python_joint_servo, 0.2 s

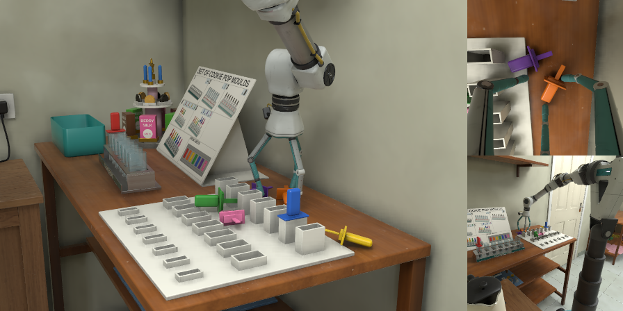R joints 54 86 -96 65 -66 45 -122, 371 -693 25, 12 1 -99, 0 -100 -1, 81, tips 0 -47 200, 41 24 200, -40 24 199. Torso joints 526. Base. Camera -843 -681 419, 97 8 -25, 8 -100 0
arm.servo_j([0.939, 1.504, -1.681, 1.127, -1.154, 0.787, -2.123])
arm.gripper.move(0.081)
arm.move_thumb(0.000, -0.047, 0.200)
arm.move_index(0.041, 0.024, 0.200)
arm.move_middle(-0.040, 0.024, 0.199)
torso.move(0.526)
base.move(0.000, 0.000, 0.000)

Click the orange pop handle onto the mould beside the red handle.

arm.servo_j([0.977, 1.548, -1.648, 1.169, -1.221, 0.861, -2.039])
arm.gripper.move(0.078)
arm.move_thumb(0.000, -0.044, 0.200)
arm.move_index(0.039, 0.022, 0.200)
arm.move_middle(-0.038, 0.022, 0.199)
